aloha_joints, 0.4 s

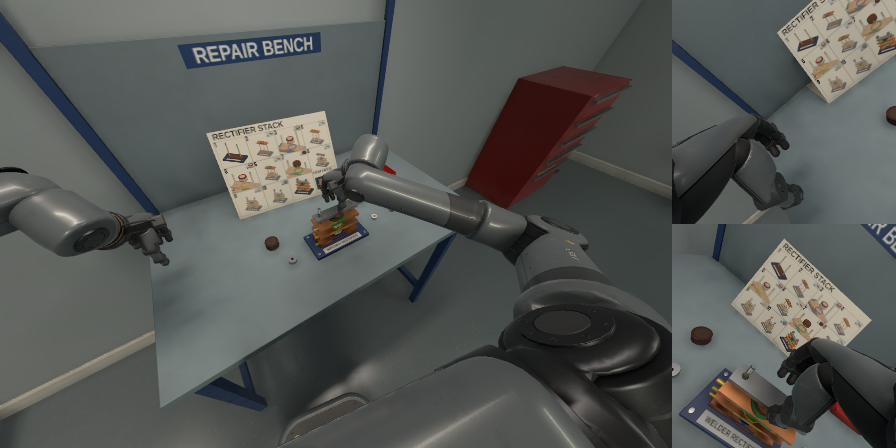R joints 35 60 -37 117 47 -70 41, 597 -193 153, 0 1 -100, 97 24 0, 41, tips 17 16 124, 26 74 125, 6 73 125, -13 41 59. L joints 77 88 -79 112 -113 56 -120, 559 246 172, 1 -1 -100, -99 -13 -1, 53, tips 17 -11 123, 27 -81 125, 6 -81 124, -13 -40 66. Torso joints 690. Base. Head -20 47. Camera 126 -27 594, 64 -23 -73, -34 -94 0
[1.346, 1.537, -1.378, 1.951, -1.974, 0.982, -2.098, 0.56, 0.017, -0.011, 0.123, 0.027, -0.081, 0.125, 0.006, -0.081, 0.124, -0.013, -0.040, 0.066, 0.609, 1.052, -0.640, 2.046, 0.820, -1.227, 0.716, 0.43, 0.017, 0.016, 0.124, 0.026, 0.074, 0.125, 0.006, 0.073, 0.125, -0.013, 0.041, 0.059, 0.690, 0.000, 0.000, 0.000, -0.346, 0.820]

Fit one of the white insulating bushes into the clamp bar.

[1.348, 1.536, -1.377, 1.952, -1.973, 0.985, -2.098, 0.56, 0.017, -0.011, 0.124, 0.027, -0.082, 0.125, 0.006, -0.082, 0.124, -0.013, -0.040, 0.066, 0.643, 1.116, -0.581, 2.051, 0.931, -1.254, 0.676, 0.43, 0.017, 0.018, 0.124, 0.026, 0.076, 0.125, 0.006, 0.076, 0.125, -0.013, 0.040, 0.066, 0.689, 0.000, 0.000, 0.000, -0.343, 0.820]
